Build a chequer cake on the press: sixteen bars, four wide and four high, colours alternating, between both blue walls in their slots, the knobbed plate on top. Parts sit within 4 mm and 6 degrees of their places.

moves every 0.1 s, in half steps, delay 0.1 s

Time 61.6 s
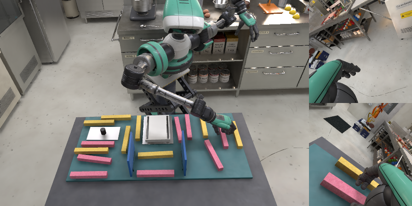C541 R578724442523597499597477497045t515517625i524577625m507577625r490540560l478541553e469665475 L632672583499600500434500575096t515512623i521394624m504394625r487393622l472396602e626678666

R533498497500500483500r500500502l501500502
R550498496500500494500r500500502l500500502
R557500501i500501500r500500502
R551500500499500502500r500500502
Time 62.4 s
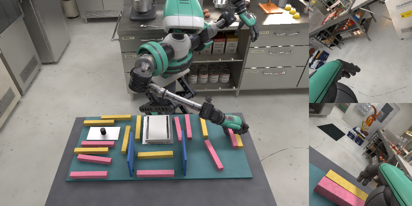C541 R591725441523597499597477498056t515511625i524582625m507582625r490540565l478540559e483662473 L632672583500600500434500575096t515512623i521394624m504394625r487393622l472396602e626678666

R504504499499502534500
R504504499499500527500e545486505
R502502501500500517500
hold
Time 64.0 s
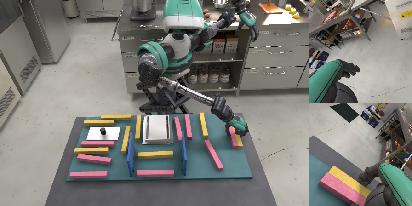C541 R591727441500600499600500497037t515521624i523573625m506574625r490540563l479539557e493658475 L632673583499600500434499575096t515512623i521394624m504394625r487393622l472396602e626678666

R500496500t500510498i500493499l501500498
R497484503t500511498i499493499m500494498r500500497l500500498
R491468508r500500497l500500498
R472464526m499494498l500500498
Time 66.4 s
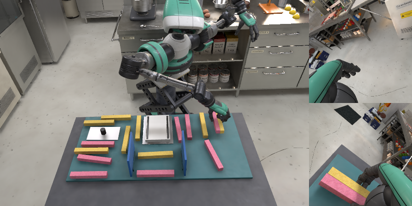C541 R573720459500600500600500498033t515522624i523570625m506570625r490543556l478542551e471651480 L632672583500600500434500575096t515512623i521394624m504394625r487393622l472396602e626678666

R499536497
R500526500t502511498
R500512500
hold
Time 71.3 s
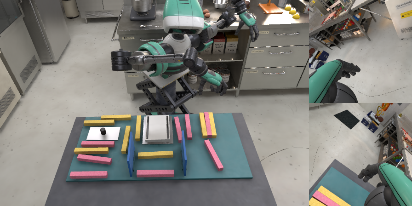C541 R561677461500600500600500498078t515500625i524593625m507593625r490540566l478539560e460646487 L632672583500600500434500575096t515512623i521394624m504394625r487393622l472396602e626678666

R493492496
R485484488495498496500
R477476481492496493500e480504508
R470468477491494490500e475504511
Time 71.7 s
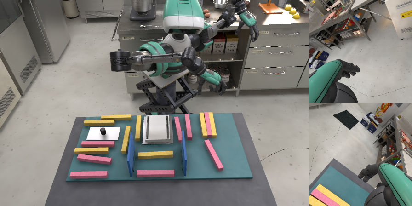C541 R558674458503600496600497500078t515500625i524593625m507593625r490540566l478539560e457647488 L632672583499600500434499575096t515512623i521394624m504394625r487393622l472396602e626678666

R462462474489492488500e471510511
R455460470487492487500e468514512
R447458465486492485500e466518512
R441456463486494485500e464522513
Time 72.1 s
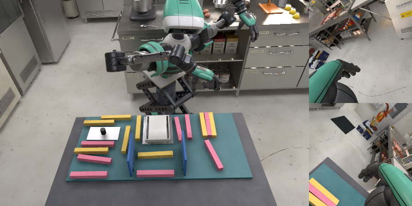C541 R551666452512599489599489506078t515500625i524593625m507593625r490540566l478539560e452649489 L632673583499600500434499575096t515512623i521394624m504394625r487393622l472396602e626678666

R433460460486496485500e464526513
R428470456489498483500e464532513
R425478455493500485500e464536513
R423490452496504486500e470540509
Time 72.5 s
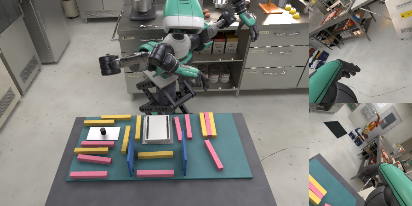C541 R536658443525595480597476510078t515500625i524593625m507593625r490540566l478539560e444655492 L632673583499600500434499575096t515512623i521394624m504394625r487393622l472396602e626678666

R424504451502508488500e475540506
R428520452508510488500e477546505
R434534452512512489500e483548500
R443544455516512491500e491548495
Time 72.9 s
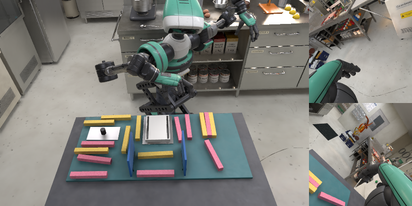C541 R519661431534592482594465502078t515500625i524593625m507593625r490540566l478539560e437668493 L632672583499600500434500575096t515512623i521394624m504394625r487393622l472396602e626678666

R455552459520508492500e499548491
R470556464519504494500e504548489
R485558470519502494500e512544483
R501556477516498495500e519542477
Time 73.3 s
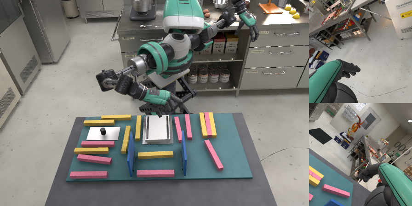C541 R512673423540591494591459492078t515500625i524593625m507593625r490540566l478539560e438678490 L632672583500600500434500575096t515512623i521394624m504394625r487393622l472396602e626678666

R517558481515494499500e526538475
R530548485515492501500e533528473
R542544489514490503500e540522469
R551536494511488504500e545514467
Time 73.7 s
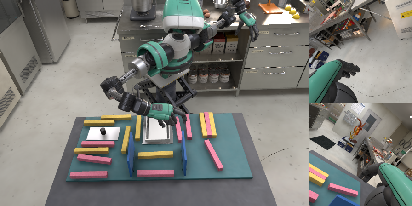C541 R518685420540591507591460493078t515500625i524593625m507593625r490540566l478539560e445685484 L632673583500600500434499575096t515512623i521394624m504394625r487393622l472396602e626678666

R556526498506486506500e546504469
R556518502503486510500e549496468
R558508505502486511500e550488471
R558502505500486513500e548480476
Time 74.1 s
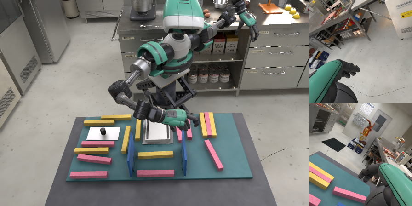C541 R530689421533593515594466501078t515500625i524593625m507593625r490540566l478539560e456685478 L632672583500600500434500575096t515512623i521394624m504394625r487393622l472396602e626678666

R551496505497488514500e545474480
R544488507495488515500e544470483
R540482507493490514500e538466488
R534478505490492516500e535460491
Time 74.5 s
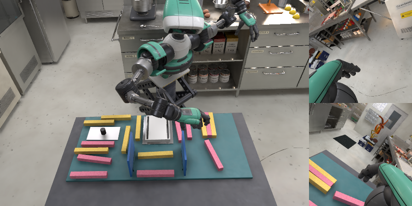C541 R538688422523596515596475510078t515500625i524593625m507593625r490540566l478539560e464680474 L632672583500600500434500575096t515512623i521394624m504394625r487393622l472396602e626678666

R527476503490494516500e531462496
R520474503490496516500e528464497
R515474501491498514500e523464500
R510474501489498513500e519466500
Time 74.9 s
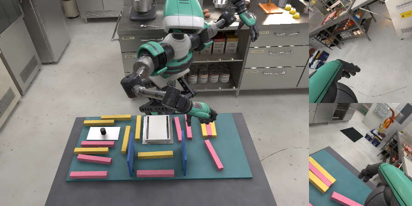C541 R543683422511599509598488515078t515500625i524593625m507593625r490540566l478539560e471672473 L632672583500600500434500575096t515512623i521394624m504394625r487393622l472396602e626678666

R506474500490498511500e516472501
R504476499492500510500e515474505
R502480501493500508500e512478502
R500484500494500506500e508484503
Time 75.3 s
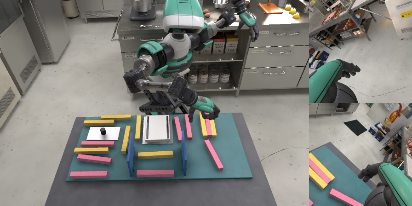C541 R544677422502600502599497517078t515500625i524593625m507593625r490540566l478539560e476664474 L632673583499600500434499575096t515512623i521394624m504394625r487393622l472396602e625678666

R500488500496500505500e505486504
hold
hold
hold
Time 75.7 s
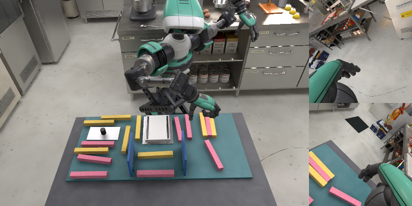C541 R544676422500600500599500517078t515500625i524593625m507593625r490540566l478539560e476662474 L632673583499600500434499575096t515512623i521394624m504394625r487393622l472396602e626678666

R508522494499500496500t500504500i500495500m500495500
R518546489501498492500t500510500i500489500m500489500
R525570483502498488500t500511500i500488500m500488500
R532586479503496484500t500510500i500488500m500488500
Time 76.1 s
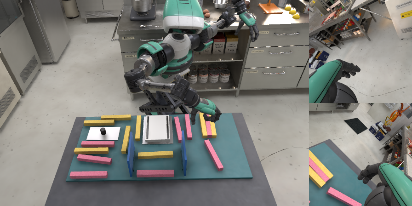C541 R548685420505600501598495517061t515508625i524584625m507584625r490540566l478539560e475667473 L632672583500600500434500575096t515512623i521394624m504394625r487393622l472396602e626678666

R535596478503496484500t500510500i500488500m500488500
R535598478503496484500t500510500i500489500m500489500e508538494
R535596478504496482500t500509500i500495500m500495500
R532590479504498482500t500500499i500498500
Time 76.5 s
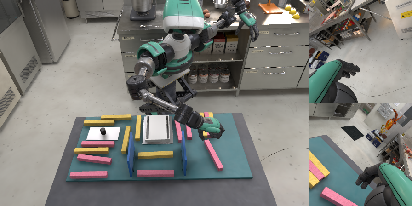C541 R556706415517598504596482520037t515519625i524571626m506571626r490540566l478539560e478676471 L632672583500600500434500575096t515512623i521394624m504394625r487393622l472396602e626678666

R524578485502498488500t500505499i500496499m500496499r500501498l501501499
R516556491501498492500t500503500i500498500m500498500r500501500l501500500
R510528497t500503500
Rt500506499i500497500m500497499r500500499l500500499
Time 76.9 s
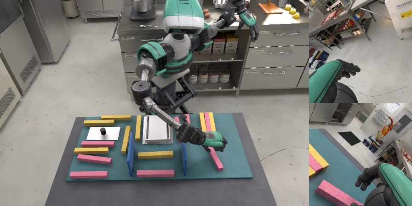C541 R560718412523597506595476521032t515523624i524569625m506569625r490541566l479539559e482682470 L632673583499600500434499575096t515512623i521394624m504394625r487393622l472396602e626678666

R500498500t500501500i499500500m500500499r500499500l499500500
Ri500501500m500501500l500500501
R500500500r500500501l500500501
hold
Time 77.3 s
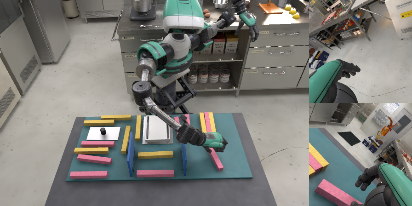C541 R560718412523597505595476521031t515524624i524569625m507570625r490540566l479539560e482682470 L632672583500600500434500575096t515512623i521394624m504394625r487393622l472396602e626678666

R494502498499502497500
R491508497
R492522497
R496532499
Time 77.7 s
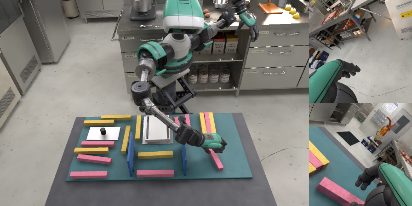C541 R559721412524597505595475520031t515524624i524570625m507570625r490540566l478539560e480684471 L632672583500600500434500575096t515512623i521394624m504394625r487393622l472396602e626678666

R500530500
R500522500
R500510500
R499504502
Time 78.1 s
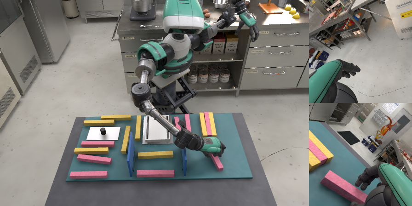C541 R559726412524597505595475520031t515524624i524570625m507570625r490540566l478539560e480686471 L632672583499600500434499575096t515512623i521394624m504394625r487393622l472396602e626678666

hold
hold
Rt500503500i500497500m500497500
R500500500t500505500i500495500m500495500
Ri500495500
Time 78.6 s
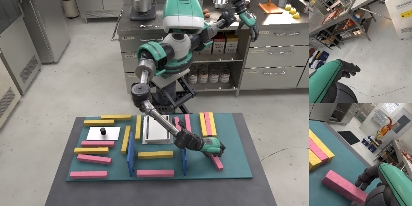C541 R559726412524597505595475520027t515526624i524567625m506568625r490540566l478539560e480686471 L632672583499600500434500575096t515512623i521394624m504394625r487393622l472396602e626678666

R500500500t500504500i500495500m500495500
Rt500504500i500495500m500495500
Rt500504500i500494500m500498500
Rt500503499i500498499m500499499
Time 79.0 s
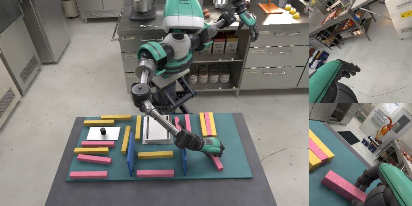C541 R559726412524597505595475520020t515529625i524563626m507564626r490540566l478539560e480686471 L632672583499600500434500575096t515512623i521394624m504394625r487393622l472396602e626678666

R500498500t500507497i499497498m500497498r500500498l501500498
R500486500t501511497i499496498m499495498r500500497
R502470505l501500497e496482501
R513460524499504502500i499495499r500500497l501500497
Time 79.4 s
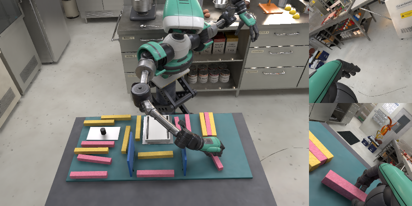C541 R559724412524597505595475520017t515530624i524563625m506563625r490540564l479539558e480686471 L632673583499600500434499575096t515512623i521394624m504394625r487393622l472396602e626678666

R525460545498508506500i499494499r500500497
R539474566499510508500t501510497m500495498l501500498
R549484580499514508500r500500497l500500498
R553490586499516508500e472482507
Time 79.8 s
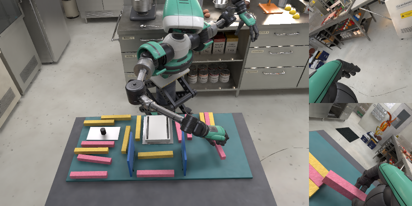C541 R567717425519598502597481513016t515531624i523562625m506562625r490540561l479539555e472681472 L632672583499600500434499575096t515512623i521394624m504394625r487393622l472396602e626678666

R553492586499514508500r500501497l500500498e488476504
R552490588499514508500
R552492588499514510500t500510497i499494498m500496499r500501498l500501498
R552496583501514511500
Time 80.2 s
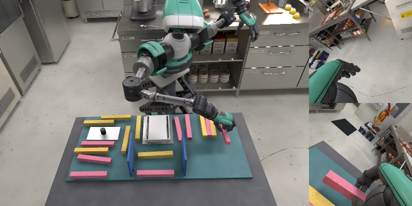C541 R577716441514599500599486504015t515532624i523562625m506562624r490540558l479539553e471677473 L632672583499600500434499575096t515512623i521394624m504394625r487393622l472396602e625678666

R550500576501514509500
R538508562501512504500r499501499l500501499
R524514542501508503500e518488498
R512510521
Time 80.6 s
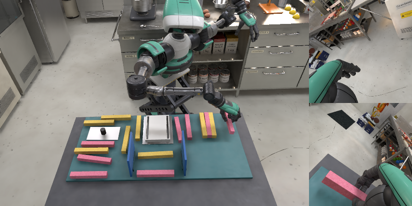C541 R587718457508600499600492494015t515532624i523561625m506562625r490541557l478541551e477673472 L632673583500600500434500575096t515512623i521394624m504394625r487393622l472396602e626678666

R504504506r500502499l500501499
hold
hold
R496518499499500502500
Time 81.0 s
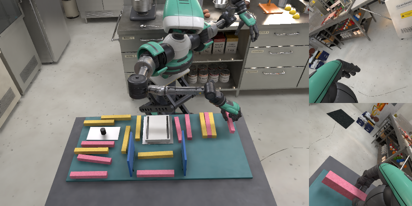C541 R588718458508600500600492494015t515532624i523561625m506562625r490543556l478542551e477673472 L632672583500600500434500575096t515512623i521394624m504394625r487393622l472396602e626678666

R495538496
R497540497
R499526497500502500500
R500512500
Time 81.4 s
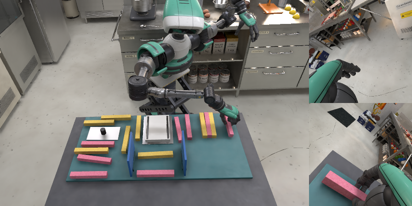C541 R587725457506600499600494494015t515532624i523561625m506562625r490543556l478542551e477675471 L632673583499600500434499575096t515512623i521394624m504394625r487393622l472396602e626678666

R499502502500500500500
hold
hold
R501500498t501507498i500496499m500497499
R503500499t500502500i500499500m500499500
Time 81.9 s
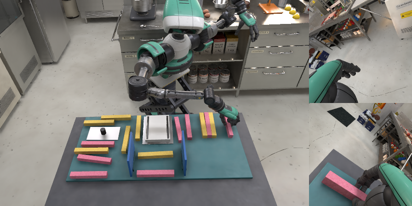C541 R587726457506600499600494493015t515532624i523561625m506562625r490543556l478542551e477676471 L632672583500600500434500575096t515512623i521394624m504394625r487393622l472396602e626678666

Rt500499500i500501500m500501500
R502500501501500503500t500499500i500502500m500502500
R503498499501500511500t500499500i500502500m500502500
R503496497500498519500t500499500i500503500m500503500
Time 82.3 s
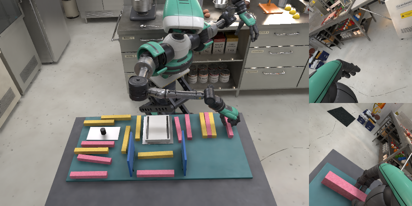C541 R587726457505600500600495493019t515529624i524563625m506563625r490543556l478542551e479675471 L632672583500600500434500575096t515512623i521394624m504394625r487393622l472396602e626678666

R502494494501498522500t500495500i500506500m500506500r500499501l500499501
R499490491502500524500t500489500i500512500m500511500r500499502l501497503
R492490493502500524500t500484500i500516500m500515500r500498506l500499504
R484492497500500523500t500481500i500518500m500518500r500499504l501498504
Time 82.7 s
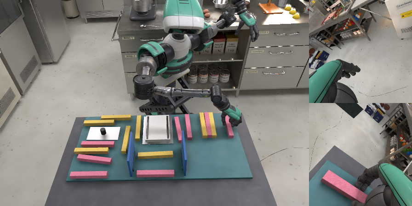C541 R587725456488599501599512494035t514522624i524571625m506572625r490542557l478540552e487672471 L632672583500600500434500575096t515512623i521394624m504394625r487393622l472396602e626678666

R468496500t500481500i500518500m500519500r500497504l501500505
R451498500t501481500i500518500m500519500r500499505e461490503
R442498501t501482499i500517500m500518500l500500503e446498505
R444498504t501487499m500513500l500500502e447506505
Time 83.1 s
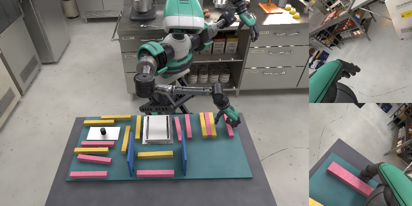C541 R578724456480598501598520494081t515499625i524595626m506595625r490540564l479539558e481671472 L632672583499600500434500575096t515512623i521394624m504394625r487393622l472396602e626678666

R447502505i500507499e451506506
R453498503r500500501
R453500501m500501500
R457500502
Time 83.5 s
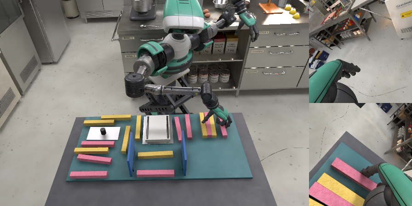C541 R569724457481598501598520494096t515489623i524604625m506605625r490540566l479539559e472672473 L632673583499600500434499575096t515512623i521394624m504394625r487393622l472396602e626678666

R475504504501500492500
R496508505498500480500
R501512509498500474500
R499508510500500475500
